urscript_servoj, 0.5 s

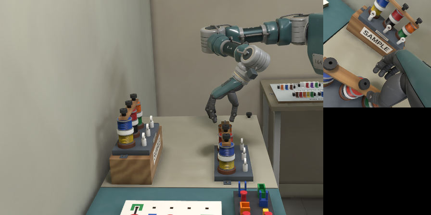R joints 87 27 -94 114 52 -103 116, 511 -27 162, 1 0 -100, 85 -52 1, 39, tips 14 19 124, 21 74 126, 4 73 125, -13 73 122, -28 75 109. Torso joints 697. Base. Camera 1221 1090 620, -38 -87 -30, -91 42 -6
servoj([1.5266, 0.4748, -1.6472, 1.9868, 0.9091, -1.7977, 2.0188])
rq_move(150)
set_thumb([0.014, 0.019, 0.124])
set_index([0.021, 0.074, 0.126])
set_middle([0.004, 0.073, 0.125])
set_ring([-0.013, 0.073, 0.122])
set_little([-0.028, 0.075, 0.109])
set_torso([0.697])
set_base([0.000, 0.000, 0.0000])

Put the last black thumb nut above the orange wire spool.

servoj([1.5237, 0.8830, -1.6681, 2.1950, 0.8167, -1.5669, 1.7140])
rq_move(151)
set_thumb([0.015, 0.020, 0.124])
set_ring([-0.013, 0.074, 0.122])
set_little([-0.028, 0.076, 0.109])
set_base([0.000, 0.000, -0.0003])
